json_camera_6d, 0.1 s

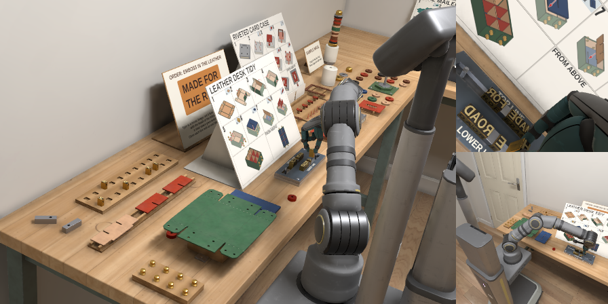R 251 -9 1887, 6 91 40, -86 -16 49, 3, tips 13 29 105, 13 50 105, 5 38 53. Base. Camera 887, 12 -88 -46
{"arm": {"position": [0.251, -0.009, 1.887], "rotation": [-0.510, 0.373, -0.775, -0.858, -0.160, 0.487], "gripper": 0.003, "thumb": [0.013, 0.029, 0.105], "index": [0.013, 0.050, 0.105], "middle": [0.005, 0.038, 0.053]}, "base": [0.000, 0.000, 0.000]}

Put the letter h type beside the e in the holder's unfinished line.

{"arm": {"position": [0.251, -0.004, 1.889], "rotation": [-0.511, 0.387, -0.767, -0.857, -0.156, 0.492], "gripper": 0.000, "thumb": [0.015, 0.041, 0.101], "index": [0.015, 0.039, 0.101], "middle": [0.005, 0.037, 0.053]}, "base": [0.000, 0.000, 0.000]}
